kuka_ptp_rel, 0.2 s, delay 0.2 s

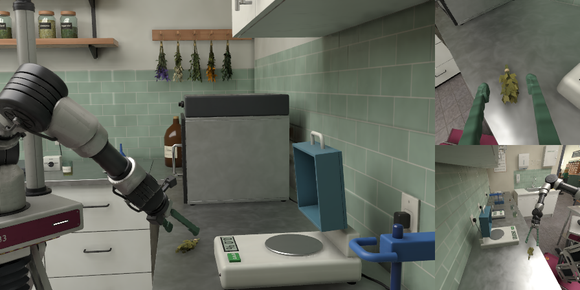R joints 16 68 53 122 26 6 60, 364 374 75, -21 74 -64, 96 27 1, 71. Torso joints 325. Camera 1229 -494 484, -63 76 -13, 77 64 -2

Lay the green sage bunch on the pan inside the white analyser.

PTP_REL {A1 -0.99, A2 1.19, A3 -0.18, A4 -0.61, A5 -0.06, A6 -0.91, A7 -0.17}
